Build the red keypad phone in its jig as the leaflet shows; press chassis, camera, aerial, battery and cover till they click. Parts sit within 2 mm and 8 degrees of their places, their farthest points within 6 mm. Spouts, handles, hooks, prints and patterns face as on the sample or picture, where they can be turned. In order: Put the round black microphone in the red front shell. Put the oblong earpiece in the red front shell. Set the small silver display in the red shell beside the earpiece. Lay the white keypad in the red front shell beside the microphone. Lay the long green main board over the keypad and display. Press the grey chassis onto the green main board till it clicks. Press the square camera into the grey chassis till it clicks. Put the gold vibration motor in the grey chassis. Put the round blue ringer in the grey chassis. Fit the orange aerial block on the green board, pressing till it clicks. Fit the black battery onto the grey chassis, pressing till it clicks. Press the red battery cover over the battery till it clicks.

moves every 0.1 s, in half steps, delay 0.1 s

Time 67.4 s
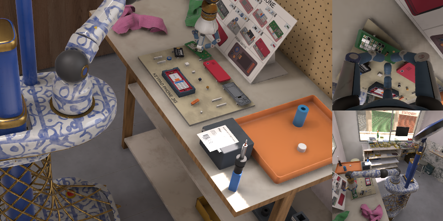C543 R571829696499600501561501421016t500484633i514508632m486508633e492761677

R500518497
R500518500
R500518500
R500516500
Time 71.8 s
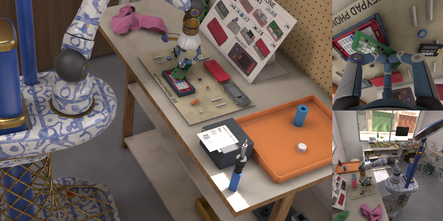C543 R551827663499600499529501596005t500490633i509505633m491505633e477731658

R475500459499422502500e487476468
R476498462499426502500e487478470
R479500464500432503500e487484478
R481500468500440503500
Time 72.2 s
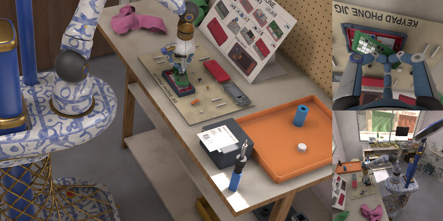C543 R546827655499600499476500597005t500490633i509505633m491505633e474727652

R487500478499456502500
R492500484500472500500
R496500495500488500500
hold
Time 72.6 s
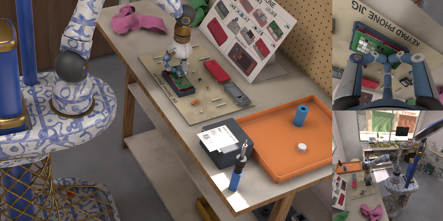C543 R543827652499600499454500589005t500490633i509505633m491505633e473725648

R500500500
hold
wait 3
R500500500498500499500
R499504502497500498500
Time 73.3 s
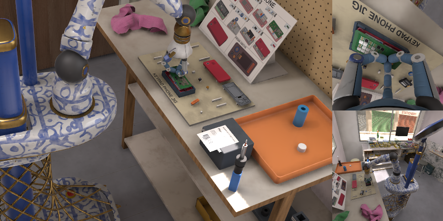C543 R543827652499600499454500589005t500490633i509505633m491505633e473725648

R499508502495500494500
R499510502494500491500
R497510500495500494500
R500510500495500496500
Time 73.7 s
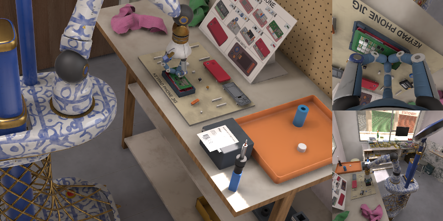C543 R543829652503600495454506589005t500490633i509505633m491505633e472725650

R500512500497500498500
R500510500
R498510499
R500508500
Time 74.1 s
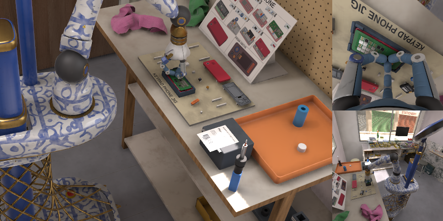C543 R543831652504600493455508589005t500490633i509505633m491505633e472726651

R500506500m507494494
hold
hold
Rt500504498i496497497m505495496
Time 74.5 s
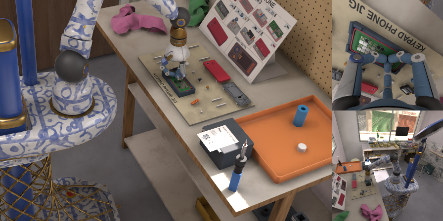C543 R543832652504600493454508589005t500489633i509505633m491505633e472726652

Rt500501499i498499499m502498499
Rt500499500i501500500m499500500
Rt500498500i501501500m499501500
Rt500497500i502501500m498501500
Rt500497500i503502500m496502500
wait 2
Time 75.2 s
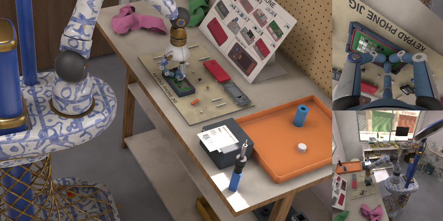C543 R543833652504600493455508589012t500486633i512506633m488507633e472726652

R500498500m500500499
R500490500
R500482500
R500476500
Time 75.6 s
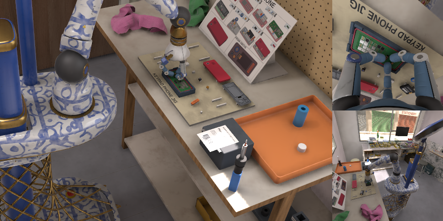C543 R543831652504600494455508589013t500486633i512507633m487507632e471726651

R500474500
R500474500
R500478500
R500486500
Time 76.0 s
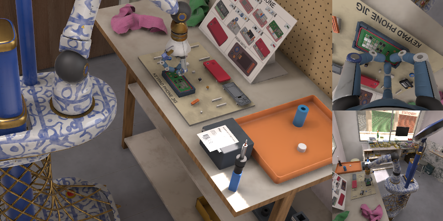C543 R543826652504600494455508589013t500486633i512507633m487507632e469724649

hold
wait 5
Rt500497502i503502502m498502502
Rt500483511i515509511m485509511
Rt500461516i536521517m464521517
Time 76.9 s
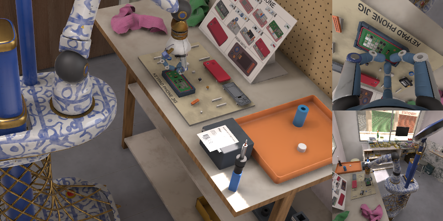C543 R543825652504600493455508589016t500484634i514508634m486508634e469724649

Rt500443512i545526513m454526513
Rt500452503i540523503m459523503
Rt500471497i527516497m473515497
hold
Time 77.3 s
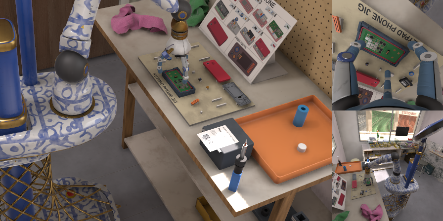C543 R543825652504600493455508589129t500425649i562535649m438536649e469724649

hold
hold
R510494497500502500500t500510500i496497500m505498500
R523488492502506501500t500513500i490494500m510495500
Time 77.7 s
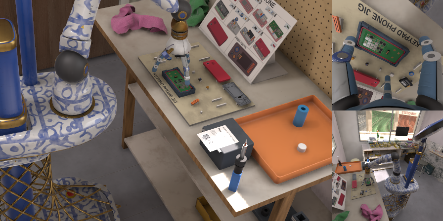C543 R543825652504600493455508589142t500419647i571541647m430540647e470724649

R551488485503514500500t500511499m509495499
R574490478504520501500t500507499i492495499m508495499
R593494472504524501500t500505499i492495499m509495499e575544533
R603496469504526501500t500505500i491495499m510494500e587556535
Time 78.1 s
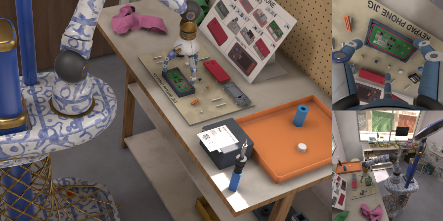C543 R555822648503600495465505593119t500433646i559534647m442534647e480730653

R606500469504526501500t500505500i490495500m511494500e592568531
R604500468504526501500t500506500i489494500m511493500e595572513
R604502468504526501500t500507500i489494500m511494500e596578502
R607502467504528501500t500508500i490494500m511494500e599580484
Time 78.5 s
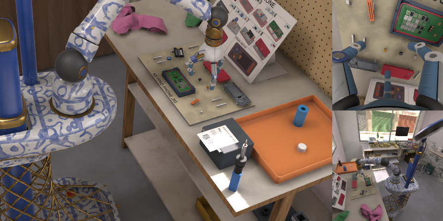C543 R577822642500600498483502598095t500440646i547527647m455526646e501745657

R599508471504526501500t500508500i490494500m504497500e594582475
R585510473504522498500t500508500i496497500m504497500e581588478
R556514482504514498500t500508500i496498500m503498500e556582492
R530518493503506500500t500510500i498499500e533564502
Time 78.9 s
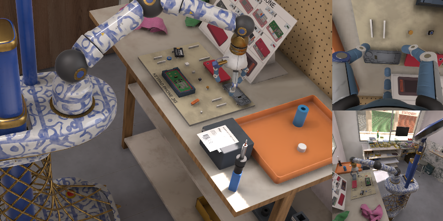C543 R596824635499600500500500600075t500450646i537521647m462522646e518763653

R510510500501502498500t500503500i494497499m505497499e511532508
Rt500501500i499499500m501500500
Rt500501500i499500500
Rt500505500i496498500m504498500
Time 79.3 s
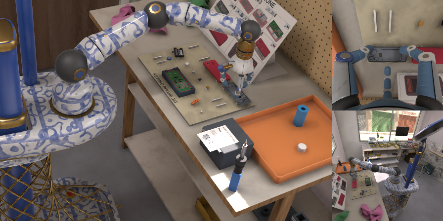C543 R598826635499600501501499600066t500456646i534520646m465520646e519767654

Rt500502500i501501500m499500500
Rt500502500
Rm498501500
hold
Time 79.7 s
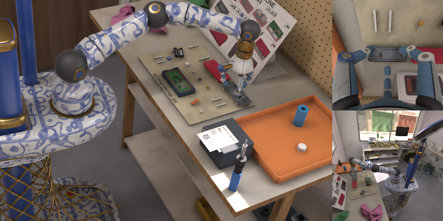C543 R598826635499600501501499600065t500459646i535520646m465520646e519767654

hold
R501506498
R503512500
R503518500
R500518500
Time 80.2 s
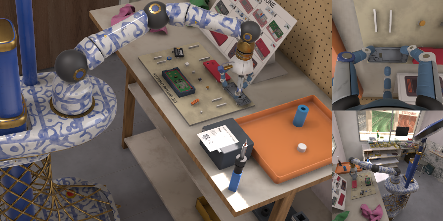C543 R598827635499600501501499600065t500459646i535520646m465520646e520768654

R500518500
R500514500
R500508500
hold
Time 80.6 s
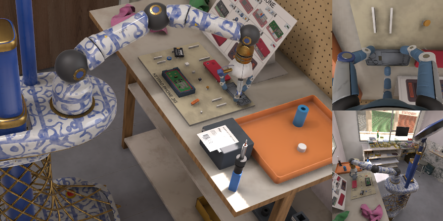C543 R599831635499600501502499600065t500459646i535520646m465520646e520769654

R500500500
hold
Rt500502500i498499500m502499500
Rt500508500i493496500m507496500
Rt500512500i490494500m510494500
Rt500511500i490494500m510494500
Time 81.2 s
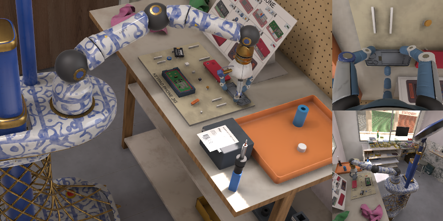C543 R599831635500600501502499600057t500464647i532518647m468518646e520769654

Rt500500499i498499499m503499499
Rt500501498i495499498m508496497
Rt500502498m509495497
hold
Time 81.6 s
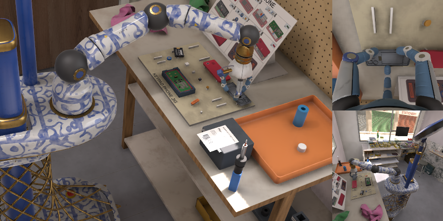C543 R599831635500600501502499600052t500467646i529514646m468518647e520769654

Ri495500498
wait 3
R500500500
hold
hold
R500498500
hold
hold
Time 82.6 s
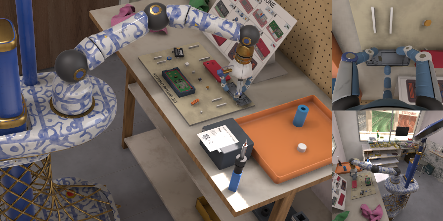C543 R599831635500600501501499600051t500468646i529514645m468518647e520769654

R500496500
R500486500
R497476500500504500500
R483476502500528500500
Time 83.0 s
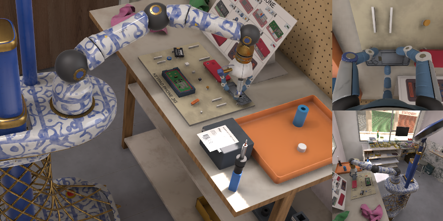C543 R599829635499600501502499600051t500468646i529514645m468518647e519768654

R471482506500552500500
R460488510500570500500
R457492511500578500500
R456496512500580500500
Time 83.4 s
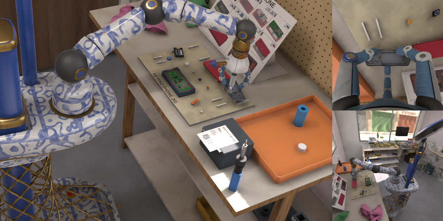C543 R592826637500600501540499592051t500468646i529514645m468518647e513765661

R457498511499580502500
R457500511499580502500
R457500511499580502500
R457500511499580502500e468510536
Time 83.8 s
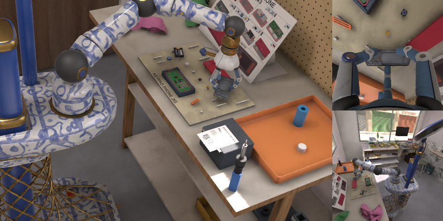C543 R583825639500600501584499554051t500468646i529514645m468518647e506765669

R457500511499580502500e468512536
R457498511499580502500e468512533
R454498511499580502500e467510530
R456498509500580500500e465502527
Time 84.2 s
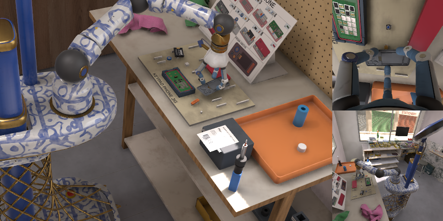C543 R574825642500600501600500499051t500468646i529514645m468518647e499767676

R457500511500580500500e463488520
R457500511499580502500
R456500509499580502500
R457500511500580500500e461494519
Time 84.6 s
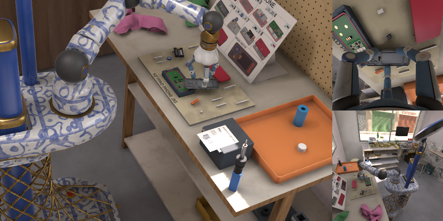C543 R565825644500600501583501444051t500468646i529514645m468518647e491766681

R457500511500580500500e461488516
R457498511499580502500e463502520
R457498511499578502500e462500517
R460500510500574500500e462492511
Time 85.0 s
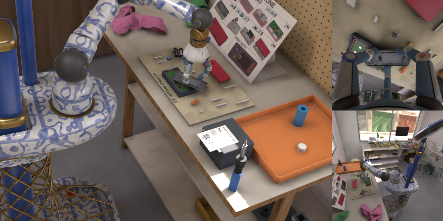C543 R556825646500600500539501408051t500468646i529514645m468518647e483765684

R464498508500566500500
R475500506499548502500
R484500505499530502500
R493500502499514502500
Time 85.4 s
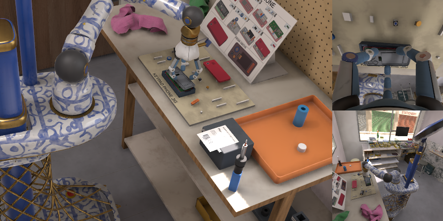C543 R549825648499600501498501400051t500468646i529514645m468518647e477765687

hold
hold
hold
hold
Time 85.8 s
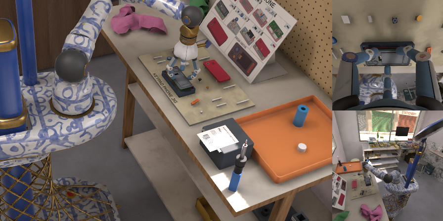C543 R549825648499600500494500400051t500468646i529514645m468518647e478766687

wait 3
R500504500
R500506500
R500508500500500503500
R500510500
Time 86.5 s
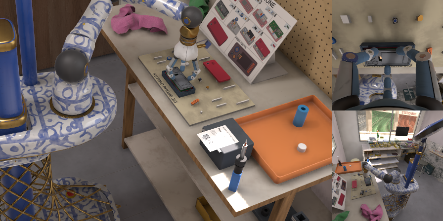C543 R549826648498600500494500400051t500468646i529514645m468518647e478766687

R500510500
R500508500
R500508500e498494499
Re498488496
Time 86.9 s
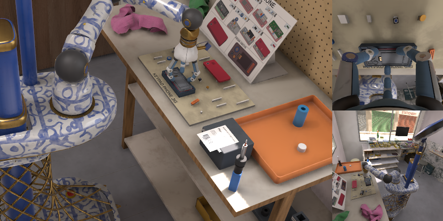C543 R549829648497600500494500400051t500468646i529513645m468518647e478766687

hold
hold
R498504499
R498506499
R500508500
